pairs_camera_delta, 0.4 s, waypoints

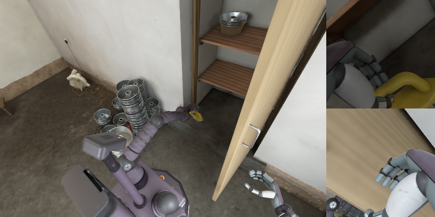R 417 340 827, -78 -29 56, 59 -64 49, 54, tips 15 8 139, 21 77 141, 4 77 141, -13 77 136, -28 80 121. L 327 33 1688, 43 38 82, -63 77 -3, 20, tips 15 -20 139, 21 -56 141, 5 -56 140, -12 -53 136, -27 -53 121. Camera 1710, -11 -67 -73

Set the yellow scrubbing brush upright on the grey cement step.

R: rotation rx=+0.0 ry=+0.0 rz=-0.1 grip=+1 thumb thumb_x=+0 thumb_y=+0 thumb_z=+0 index index_x=+0 index_y=+0 index_z=+0 middle middle_x=+0 middle_y=+1 middle_z=+0 ring ring_x=+0 ring_y=+0 ring_z=+0 little little_x=+0 little_y=+0 little_z=+0 | L: position x=+25 y=+41 z=+80 rotation rx=+0.2 ry=+0.1 rz=-0.3 grip=-15 thumb thumb_x=+1 thumb_y=-15 thumb_z=-3 index index_x=-1 index_y=+11 index_z=-4 middle middle_x=+0 middle_y=+5 middle_z=-3 ring ring_x=+0 ring_y=+1 ring_z=-1
